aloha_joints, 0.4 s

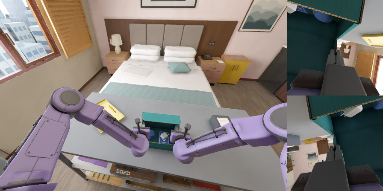R joints 115 14 30 119 -4 80 122, 551 -122 963, 88 -2 -47, 3 100 2, 6. L joints 105 18 43 117 -5 93 107, 541 96 964, 88 10 -47, -13 99 -3, 6. Torso joints 826. Base. Camera 133 15 1552, 76 14 -64, 18 -98 0
[1.837, 0.320, 0.759, 2.034, -0.091, 1.628, 1.866, 0.07, 2.016, 0.246, 0.532, 2.073, -0.062, 1.390, 2.134, 0.07, 0.826, 0.000, 0.000, 0.000]

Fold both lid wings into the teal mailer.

[1.716, 0.008, 0.484, 1.920, -0.525, 2.092, 2.011, 0.06, 1.800, -0.052, 0.313, 1.952, -0.513, 1.977, 2.236, 0.06, 0.826, 0.000, 0.000, 0.000]
